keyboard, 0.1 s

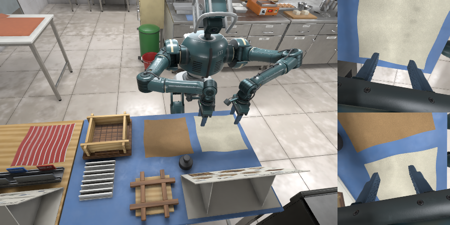R 204 725 648, -1 100 0, -7 0 100, 60. L 384 725 668, 0 100 0, -8 0 100, 60. Base. Camera 862, 3 72 69, 100 -4 0

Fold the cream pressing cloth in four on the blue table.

B -2 8 0.1
